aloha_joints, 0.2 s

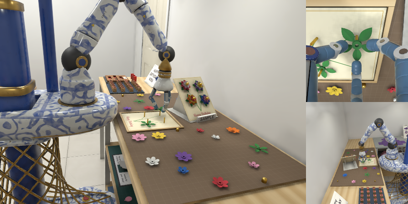R joints -25 28 -30 123 23 36 7, 436 -5 59, -1 0 -100, 88 -48 -1, 36, tips 0 -24 145, 23 12 146, -24 13 146. Torso joints 512. Base. Camera 108 -894 402, 29 90 -32, 96 -28 7
[-0.444, 0.483, -0.532, 2.144, 0.409, 0.624, 0.121, 0.25, 0.000, -0.024, 0.145, 0.023, 0.012, 0.146, -0.024, 0.013, 0.146, 0.512, 0.000, 0.000, 0.000]

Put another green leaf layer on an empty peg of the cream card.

[-0.419, 0.513, -0.505, 2.148, 0.438, 0.589, 0.095, 0.15, 0.000, -0.023, 0.145, 0.019, 0.011, 0.144, -0.019, 0.011, 0.144, 0.512, 0.000, 0.000, 0.000]
